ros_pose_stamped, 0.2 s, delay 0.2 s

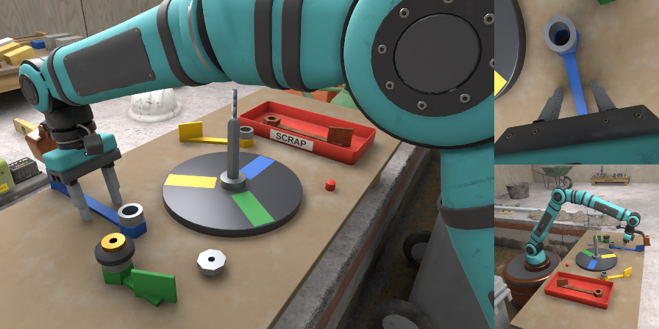R 878 61 215, -22 -3 -97, -10 100 -1, 53. Base. Camera 346 300 618, 55 -67 -50, -76 -65 3
pose: {position: {x: 0.8779, y: 0.0609, z: 0.2148}, orientation: {x: 0.048, y: -0.992, z: 0.009, w: 0.114}}
gripper: {position: 0.0532}
base: {forward: 0.0000, left: 0.0000, turn_left: 0.000}

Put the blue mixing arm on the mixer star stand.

pose: {position: {x: 0.8787, y: 0.0613, z: 0.2150}, orientation: {x: 0.048, y: -0.992, z: 0.007, w: 0.114}}
gripper: {position: 0.0003}
base: {forward: 0.0000, left: -0.0001, turn_left: 0.000}
